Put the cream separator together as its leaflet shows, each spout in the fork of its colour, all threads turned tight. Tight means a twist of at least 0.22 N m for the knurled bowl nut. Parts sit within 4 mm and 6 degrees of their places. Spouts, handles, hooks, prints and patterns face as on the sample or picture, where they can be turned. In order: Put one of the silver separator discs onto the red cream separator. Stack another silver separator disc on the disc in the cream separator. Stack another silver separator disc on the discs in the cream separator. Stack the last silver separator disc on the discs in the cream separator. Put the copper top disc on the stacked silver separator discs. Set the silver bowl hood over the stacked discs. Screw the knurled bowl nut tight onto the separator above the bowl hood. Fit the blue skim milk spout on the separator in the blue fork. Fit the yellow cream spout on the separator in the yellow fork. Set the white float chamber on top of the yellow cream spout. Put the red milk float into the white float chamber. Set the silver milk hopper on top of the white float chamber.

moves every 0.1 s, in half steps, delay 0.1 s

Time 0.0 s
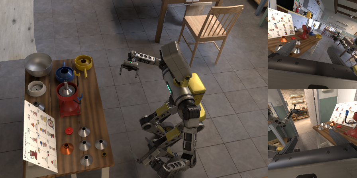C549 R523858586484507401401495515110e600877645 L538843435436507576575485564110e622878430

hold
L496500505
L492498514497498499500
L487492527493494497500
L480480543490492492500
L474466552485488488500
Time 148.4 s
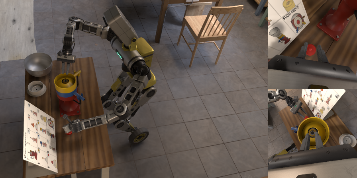C549 R409826555491582443401499513018e417798657 L422893493458576550577500564032e512831484

R396494542500510500500
R396504542500510500500e503504517
R398516541498510501500
R403530540498512501500
R411550535498512501500
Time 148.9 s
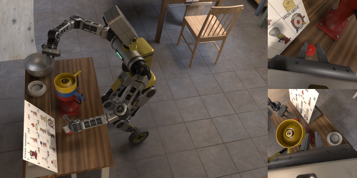C549 R381827567487581443403499522018e418801661 L422893493458576550577500564032e512831484

R422566530498512501500
R436582526498512501500
R447594522498510501500
R460600516498510501500
R471604511498510501500
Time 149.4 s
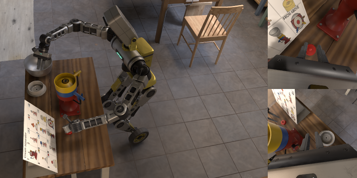C549 R363848574481580444405500532018e418811662 L422893493458576550577500564032e512831484

R479606508498510501500
R484608508498508501500
R489608505498508501500e502538489
R492604503498506501500
R497592502498506501500
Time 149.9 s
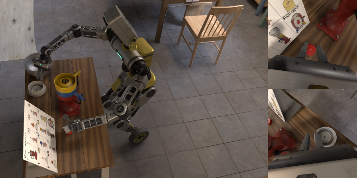C549 R359875576476580444408500539018e419820660 L422893493458576550577500564032e512831484

R498574501
R498548501500502500500
R500526500500502500500
R500510500
hold
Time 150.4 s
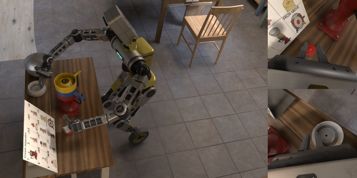C549 R358892576474579444409500542018e420828657 L422893493458576550577500564032e512831484

hold
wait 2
R497510499
R496520498
R496530498
R497536499500498500500
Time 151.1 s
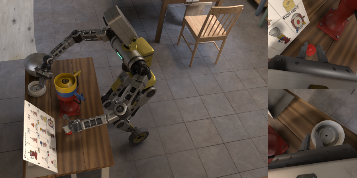C549 R357895576474579445409500542018e420830655 L422893493458576550577500564032e512831484

R498536501
R500532500
R500524500
R502518499
R500510500
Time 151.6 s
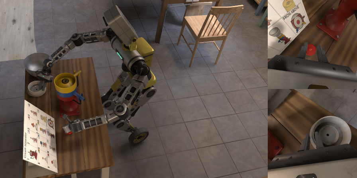C549 R357904576475579444409500541018e421834652 L422893493458576550577500564032e512831484

hold
hold
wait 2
R500500500500500500482
hold
hold
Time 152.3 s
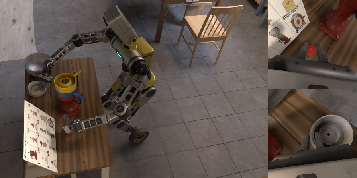C549 R357905576475579444409500541005e421835652 L422893493458576550577500564032e512831484

hold
hold
hold
R500486500
R500470500
R500444500500496500500
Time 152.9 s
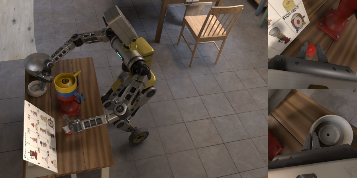C549 R357902576475579444409500542005e421833653 L422893493458576550577500564032e512831484

R503422498500490500500
R507402496500486500500
R513394494500484500500
R519390493500482500500
R523392492500480500500
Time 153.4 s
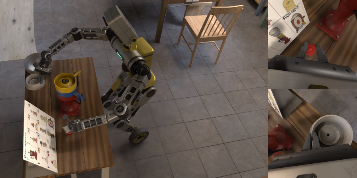C549 R360876575482579442405501530005e419822659 L422893493458576550577500564032e512831484

R529394489500476500500
R533396489500474500500
R541398486500474500500e498458504
R547400484500472500500e497460499
R555404482500470500500e496460498
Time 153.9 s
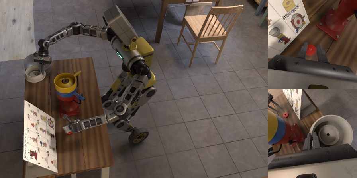C549 R370848572497580439400501506005e418811660 L422893493458576550577500564032e511831484

R564412478500470500500
R572418476500470500500
R580424473498470501500
R586438472498472501500
R587450473500476500500
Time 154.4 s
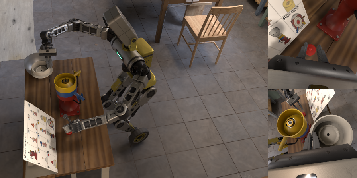C549 R388828566512579440402500481005e417804659 L422893493458576550577500564032e512832484

R579464476500480500500
R564476478500486500500
R545488486500490500500
R528492492
R514496496
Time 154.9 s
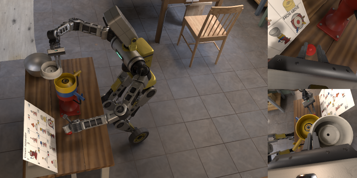C549 R406821560520580443406500467005e417801656 L422893493458576550577500564032e512832484

hold
R499500498500498500500
hold
hold
hold
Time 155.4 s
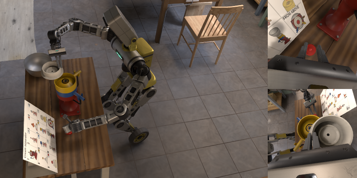C549 R406821559521580443406501466005e417801655 L422893493458576550577500564032e512832484

hold
R511498498498498501500
R525496494498496501500
R548496486500494500500
R565498480500490500500
R572504478500488500500
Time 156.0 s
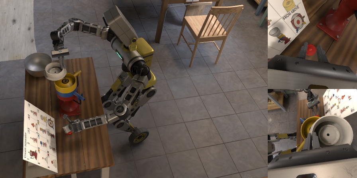C549 R416821557524579444408500462005e417801654 L422893493458576550577500564032e512832484

R566512482500490500500
R551524487500492500500
R532534491498494501500
R516538495
R503536498
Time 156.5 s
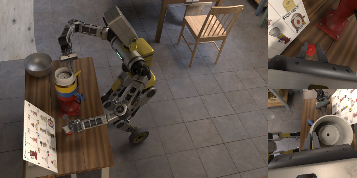C549 R428828553527579445410500456005e416803653 L422893493458576550577500564032e512832484

R498530501
R498520501
R500510500500500500500
hold
R500502500
hold
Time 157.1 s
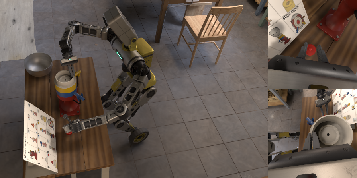C549 R428832553527579446410500456005e416806653 L422893493458576550577500564032e512832484

hold
L498510501
L497520502
L497532502
L497542502
L499542503
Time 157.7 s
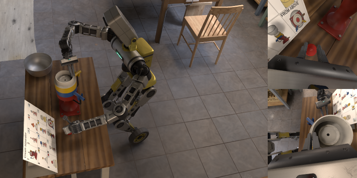C549 R428832553527579446410500456005e416806653 L421900493458576551577500564032e509835487

L500534500
L502526499500498500500
L500516500
hold
L500502500
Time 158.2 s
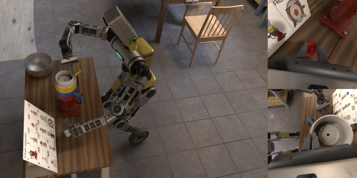C549 R428832553527579446410500456005e416806653 L422906493458575550577500564032e508838489

hold
hold
hold
L500500500500500500477
hold
hold
hold
hold
L500500500500500500497
hold
hold
R500500500
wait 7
R500500500500500500511 L500488500
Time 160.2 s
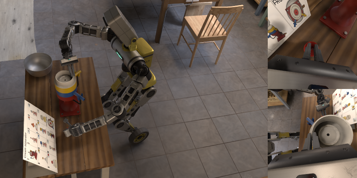C549 R428832553527579446410500456005e416806653 L422906493458575550577500564012e508838489

L500472500
L500446500500502500500
R500498500 L498424501
R500488500 L500406500500504500500
R498474501 L501398502
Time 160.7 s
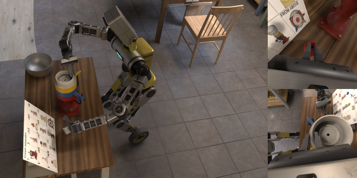C549 R428832553527579446410501456016e416805653 L421893494458575551577500564012e512830483

R497458502500502500500 L500394504500504500500
R488450507500506500500 L500394504500506500500
R467456523500512500500 L500392507
R442468539500518500510 L500392507502504499500
R421482555500526500500 L499394510500506500500
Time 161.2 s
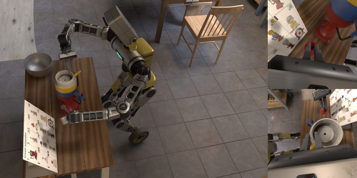C549 R423821557524579444408500461016e417801657 L422864495460576552580500561012e514817479

R411494561500530500500 L498394511500508500500
R410502564500534500500 L498394515500508500500
R411508561500538500500 L497396518501506502500e484446505
R418512557500538500500e517498546 L497398521500506500500
R423516554500538500500e517500541 L497398525500506500500
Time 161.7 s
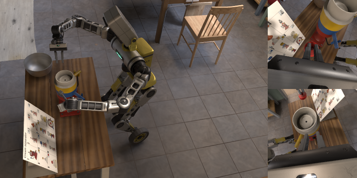C549 R399821573506579439400501492026e421802671 L421835498463575554583501555012e511804480

R427518549501538502500 L495400536502508499500
R430524547503538501500 L492408548502508499500
R433526544502538499500 L490422566500506500500
R436530545500538500500 L489438580500506500500
R440532543500538500500 L486466594500506500500
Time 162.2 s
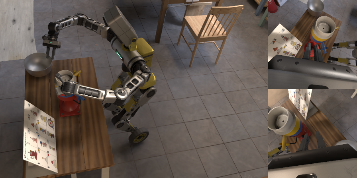C549 R380827586484580442404501527026e425804678 L419810512467576557587500550012e505792486

R442536544501538502500 L484492598
R441542542501538502500 L485510588501504502500
R443548541500538500500 L488516574
R446558541500538500500 L492514550
R446566541500538500500 L496510531
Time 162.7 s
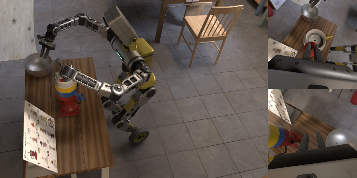C549 R366836597466580450417501556026e426806681 L416809533469575558588500547012e500792489

R449578539500538500500 L499506513
R454590536501536502500 L499502503500502500500
R463594528501534502500e495516492
R473594522500530500500
R482580513500524500500
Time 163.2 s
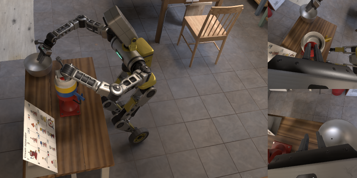C549 R353859607451580465441500581026e426812681 L416811538470575558589500546012e499793490

R491568508500518500500
R496546505500512500500
R499530503500506500500
hold
hold
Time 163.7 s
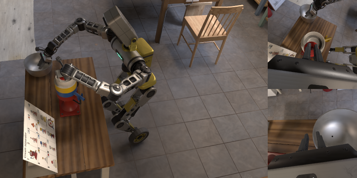C549 R350875609447580472454501589026e425816679 L416811537470575558589500546012e499793490

R500498500
hold
R500500500 L499502503
L498504511
L496510524
L493520542
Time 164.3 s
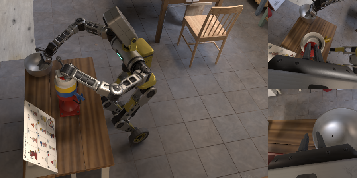C549 R350875609447580472454500589026e425816679 L415812540469575558589500546012e498793490

L491530553503502501500
L491536546
L493542530
L498544515
L499546506
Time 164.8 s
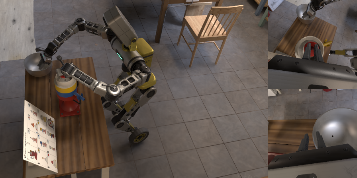C549 R350875609447580472454500589026e425816679 L414822550470574560589500545012e495798492

L499542498
L502538499e503516493
L502530499e506508494
L500520500
L500510500
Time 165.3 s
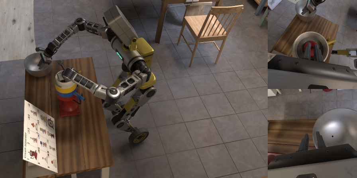C549 R350875609447580472454500589026e425816678 L414831550470574559589500545012e496802490

hold
hold
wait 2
R503508501
R506518501500502500500
R506528501
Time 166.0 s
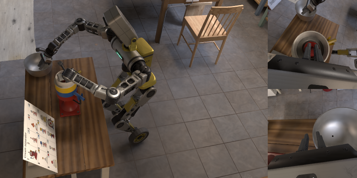C549 R351877610446580472455500589026e425817679 L414831550470574560589500545012e496802490

R504534500
R501534502503500501500
R501532502
R500528500500500500500
R500528500
